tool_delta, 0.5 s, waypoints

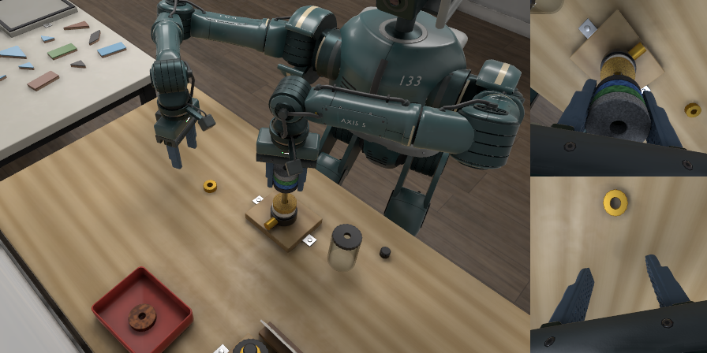R -176 737 735, 1 100 0, -38 1 -93, 59. L 46 688 606, 0 100 1, -99 0 16, 49. Base. Camera 1639, 1 74 67, 100 -1 0

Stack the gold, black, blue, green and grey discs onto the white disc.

R501500500500500386500 L500500558499500500494 B500500500
